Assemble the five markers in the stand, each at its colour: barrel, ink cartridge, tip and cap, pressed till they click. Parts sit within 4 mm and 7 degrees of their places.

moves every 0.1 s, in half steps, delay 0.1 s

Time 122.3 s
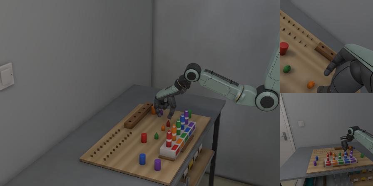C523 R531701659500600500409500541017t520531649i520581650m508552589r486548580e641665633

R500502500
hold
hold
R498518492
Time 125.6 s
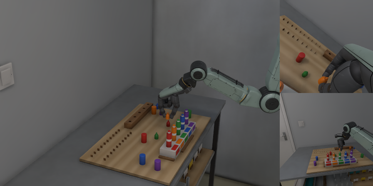C523 R534690639499600500409499541004t519538648i521570650m509552577r486550569e644666629

R521462419m500501499r500501499
R520466427
R512484446
R507502464
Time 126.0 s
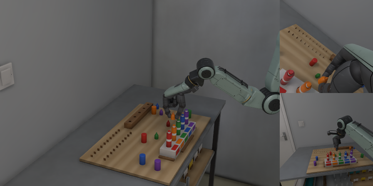C523 R539682622499600500409499541005t520538648i521570650m509554576r486551567e643666626

R503510482
R502512494
R502508500
hold
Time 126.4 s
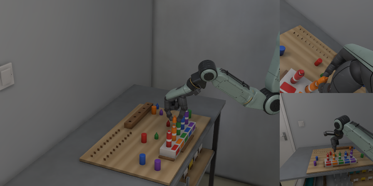C523 R539683616500600500409500541005t520538648i521570650m509554576r486552567e643666625

hold
hold
R498508500
R498514500
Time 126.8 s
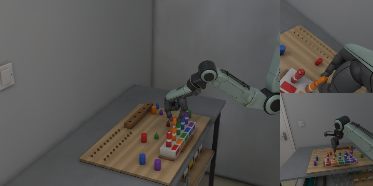C523 R540684617500600500409500541005t520538648i521570650m509554576r486552567e644666625

R500514500
R500510500
R500510500
R500510500
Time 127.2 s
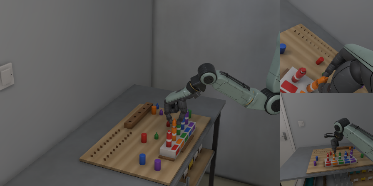C523 R539686617500600500409500541005t520538648i521570650m509554576r486552567e645666626

hold
hold
hold
R500508500t502514496i502487496
R500516500i502486496
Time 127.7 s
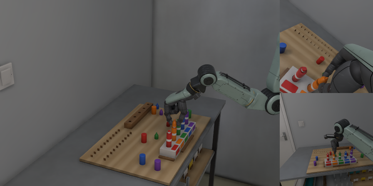C523 R539688617500600500409500541005t520538648i521570650m509554576r486552567e645666626

R500518500
R500514500t502514496i502486495
R502512500
hold
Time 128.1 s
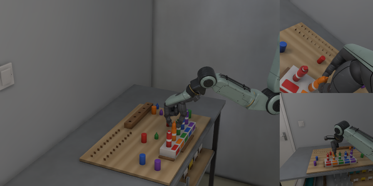C523 R539690617499600500409500541004t520539648i521570650m509554576r486552567e646666626

R500498500
R500486500
R500486500
hold
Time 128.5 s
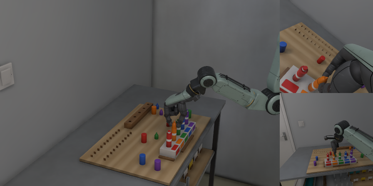C523 R539689617500600500409500541004t520538648i521570650m509554576r486552567e646666626

hold
hold
R500504500t501511497i501490497
R500508500t500504499i500497499
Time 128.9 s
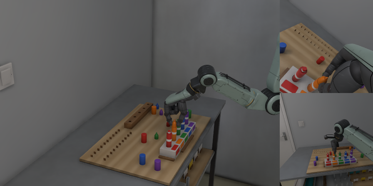C523 R539688617500600500409500541004t520538648i521570650m509554576r486552567e645666626

Rt500499500i500501500
hold
R500500500t500499500
R500498500t500499500i500501500
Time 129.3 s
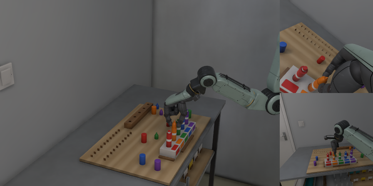C523 R539689617500600500409500541007t520537648i521572650m509554576r486552567e646666626

R500482500t500497500i499503500
R500462502t501493500i499509500m500499503r500499504
R500442508t500494500m500497505r500499506
R499436518t500497500m499499509r500499506
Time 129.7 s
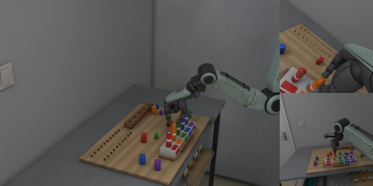C523 R539685617500600500409500541012t520533648i521575650m509554577r486551568e644666626

R498468548m499500505r500499507
R495508576t500501500m500500504r500499506
R495532590m500500503r500498505
R497538590
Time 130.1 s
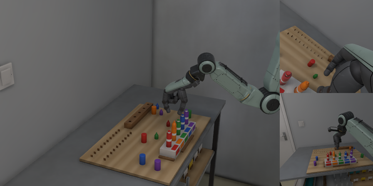C523 R539678627500600500409500541017t520530648i520581650m508552584r486550577e641666627

R497540588m500500503
R497542588m500500503r500500501
R495540590
R495540588m500501502
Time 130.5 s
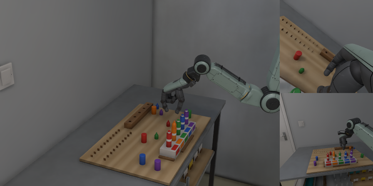C523 R538687647500600499409501541016t520531648i520581650m508551588r486548579e645666630

R495540584
R497536576
R498532554
R499530532
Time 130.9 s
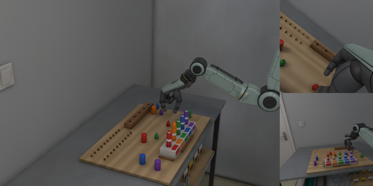C523 R538696665500600499409501541017t520531648i520581650m508552590r486548580e645666633

R498524514502500500500
R500516504
R500508500
hold
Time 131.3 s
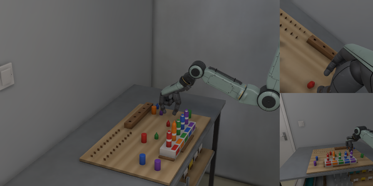C523 R538701670500600500409500541017t520531648i520581650m508552590r486548580e645666634

hold
R498518492
R496538486
R496548488
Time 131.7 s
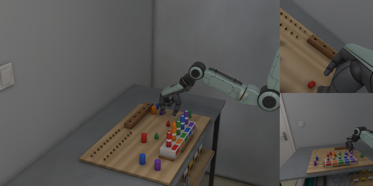C523 R538703669500600500409500541017t520531648i520581650m508552590r486548580e646666634

R498548494
R500542498
R502530500
R502514500
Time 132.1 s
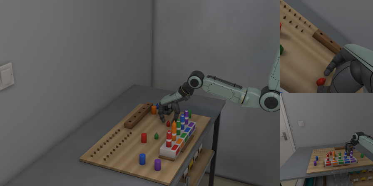C523 R537713668501600500409500541017t520531648i520581650m508552590r486548580e647666633

hold
hold
R500500500t500501500i500498500
Rt499504500i500495500
hold
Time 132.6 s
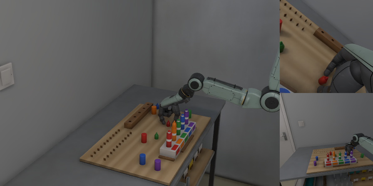C523 R537715668500600500409500541017t520531648i520581650m508552590r486548580e648666633

Rt500504500i501495500
Rt500504500i500495500
Ri500495500
Rt500503500i500495500
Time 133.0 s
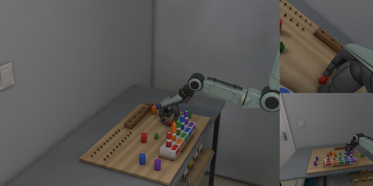C523 R537715668500600500409500541009t519536648i521575650m508552590r486548580e648666633

Rt500504500i501494500
Ri501496498m500500499r500500499
Rt501508498i502492497m500500496r500500497
R500498500t502513496i502488495r500500496
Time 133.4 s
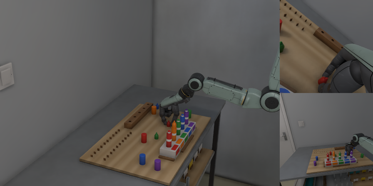C523 R537715668500600500409500541005t519537649i521571651m508552590r486548580e648666633

R500480500i501489496m500500496
R500460496t501513496i501487496m500500496r500500497
R497442480m500500496r500500497
R499432460m500500496r500500497
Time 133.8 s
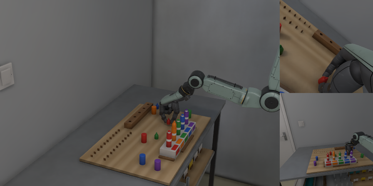C523 R537711667500600500409500541004t520539648i521571650m508553584r486548576e647666633

R498438436t501512497i502487496m500500496r500501497
R497448418m500500496r500501497
R497452410
R497452410m500501497r500501497
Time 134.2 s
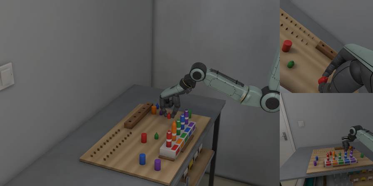C523 R536697654500600500409500541004t519539648i521571650m508553579r486549572e646666631

R497454410
R495454410
R495454410t502512496m500500499r500501498
R497452410
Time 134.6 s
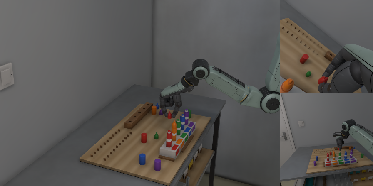C523 R535687634500600501409500541005t519539649i521571650m508554577r486550569e643666628

R497452408
R497458410
R497480418
R496506428
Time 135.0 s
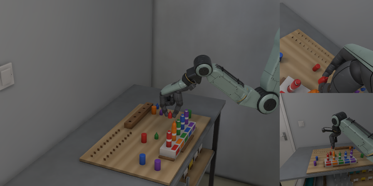C523 R534676614500600501409500541004t520539648i521571650m508554576r486551567e635664623

R496528456
R499536482
R502532498
R500520502
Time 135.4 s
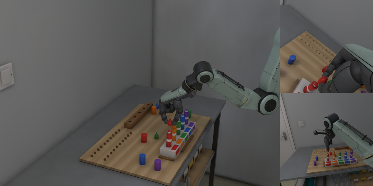C523 R533681603501600501409500541004t520539648i521571650m508554576r486551567e634664620

hold
R500502500
hold
hold
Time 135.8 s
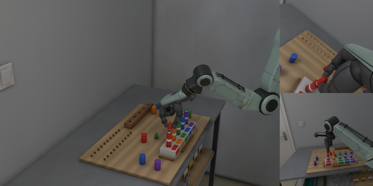C523 R533684603500600500409500541004t520539648i521571650m508554576r486551567e636664621

R500508500
R498516500
R498518500
R500516502
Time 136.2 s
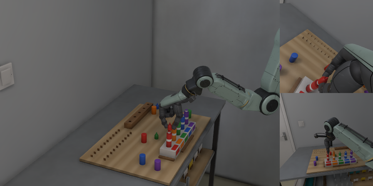C523 R533685603500600500409500541004t520539648i521571650m508554576r486551567e636664621

hold
hold
R500506500
hold
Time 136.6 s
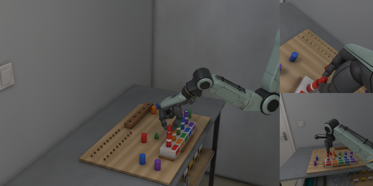C523 R533687603500600500409500541004t520539648i521570650m508554576r486551567e637664621

R500504500
R500496500
R500488500
R500490500
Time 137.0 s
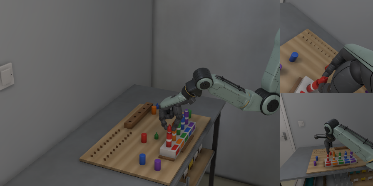C523 R533686603500600500409500541005t520538648i521570650m508554576r486551567e637664621

hold
hold
R500502502
R498508502
R498510502
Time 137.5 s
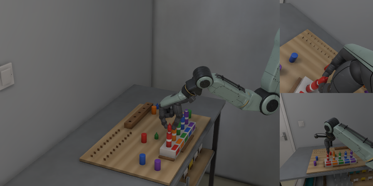C523 R533685604500600500409500541005t520538648i521570650m508554576r486551567e636664621

R500510502
hold
hold
hold
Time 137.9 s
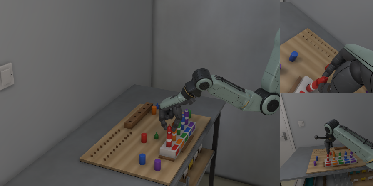C523 R533687604500600500409500541005t520538648i521570650m508554576r486551567e637664621

R500508498t502514496i502486495r500501500
R502516498t502515496
R502518500
R500514500
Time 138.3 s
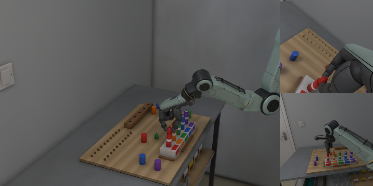C523 R533689604500600500409500541004t520539648i521570650m508554576r486552567e638664621

R500512500
R502508500
R502498500
R500488500
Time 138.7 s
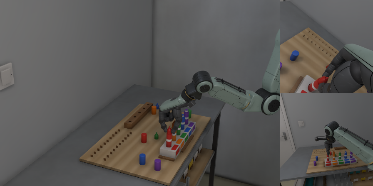C523 R533690604500600500409500541004t520539648i521570650m508554576r486552567e638665622

R500486500
hold
hold
hold
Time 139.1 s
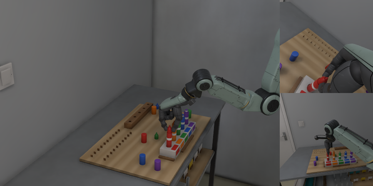C523 R533688604500600500409500541004t520538648i521570650m508554576r486552567e637664621

R500504500t502512497i502489497
R500508500t501504499i501496499
Rt500499500i500501500
hold
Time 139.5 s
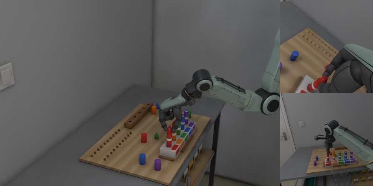C523 R533689604500600500409500541005t520538648i522571650m508554576r486552567e638664621

Rt500499500
R500498500t500499500i500501500
R500482500t500497500i500503500
R500462502t500493500i499509500m500499503r500498503
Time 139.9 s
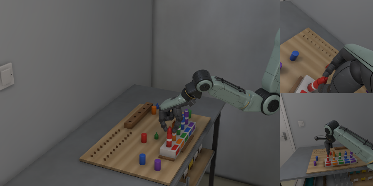C523 R533688604500600500409500541008t520536648i521573650m508554576r486552567e638664621

R498442506t500494500m500500505r500497507
R495436516t500497500m500497507r500497508
R486466545m500499508r500498508
R474504571t500501500m500501505r500500506
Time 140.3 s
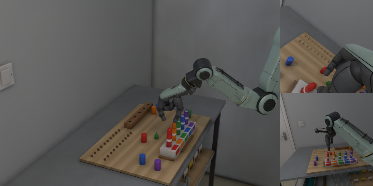C523 R532676606500600500409500541017t519530648i521581650m508552582r486549574e633663620

R471528585m499502504r500500504
R471538585m499500503
R473542583m500500503
R475546579
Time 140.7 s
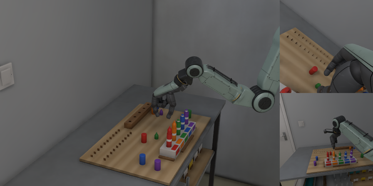C523 R526683625501600500409501541017t519531648i520582650m508552588r486548579e632663625

R478556565m500500502
R484566547
R493560524
R498544508
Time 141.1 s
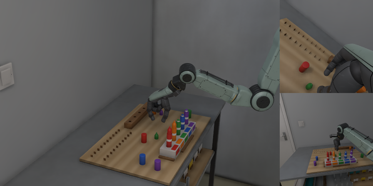C523 R523694637501600500409501541017t519531648i520582650m508552590r486548579e633664629

R500530502
R500518500
R500508500
hold
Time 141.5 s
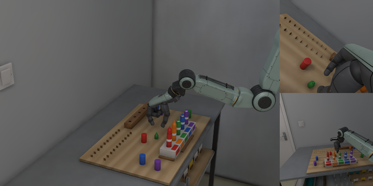C523 R522701638500600500409500541017t519531648i520582650m508552590r486548579e635664629

hold
hold
R498518492
R496538486
R496548488
